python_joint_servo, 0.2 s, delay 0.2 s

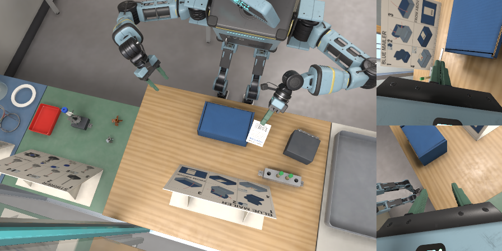R joints 104 76 -55 110 -64 80 -35, 469 -314 187, 20 58 -79, 94 -33 0, 60. L joints 129 59 -93 133 -128 61 -14, 527 171 167, 74 -30 -60, -61 4 -79, 0. Torso joints 393. Base. Camera 1000 63 1337, -30 -16 -94, -29 95 -7
right.servo_j([1.811, 1.321, -0.953, 1.914, -1.112, 1.402, -0.603])
right.gripper.move(0.060)
left.servo_j([2.259, 1.027, -1.627, 2.327, -2.227, 1.067, -0.250])
left.gripper.move(0.000)
torso.move(0.393)
base.move(0.000, 0.000, 0.000)

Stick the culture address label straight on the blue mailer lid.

right.servo_j([1.803, 1.323, -0.957, 1.915, -1.113, 1.395, -0.608])
left.servo_j([2.241, 0.624, -1.619, 2.294, -2.378, 1.359, 0.083])
torso.move(0.396)
